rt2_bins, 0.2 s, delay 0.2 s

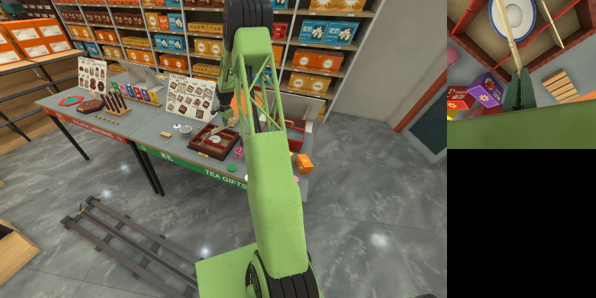R 885 -89 99, 1 -3 -100, 92 39 0, 3. Base. Head -16 43. Camera 19 172 746, 70 -20 -69, -28 -96 0

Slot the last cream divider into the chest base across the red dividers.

0 110 140 127 128 128 154 255 128 128 128 128 128
